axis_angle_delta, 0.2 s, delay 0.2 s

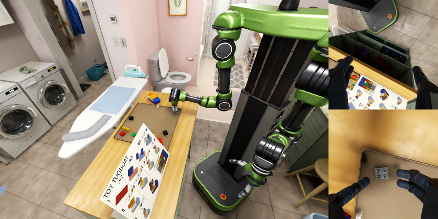R 231 -477 33, -2 -2 -100, 51 86 -3, 53, tips 0 -36 133, 12 35 134, -12 35 134. L 360 211 164, 4 -40 -92, 56 77 -31, 126, tips 0 75 145, 12 -74 147, -12 -74 147. Base. Camera 787 325 880, -37 -66 -65, -84 54 -6

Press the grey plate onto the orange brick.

right position: 0.0 -0.1 -0.1; rotation: -0.25 -0.61 -0.75 0.1; gripper: 5.3; thumb: 0.0 0.0 0.0; index: 0.0 -0.1 -0.1; middle: 0.0 0.0 0.0
left position: 0.0 0.0 0.0
base: 0.0 0.0 0.0
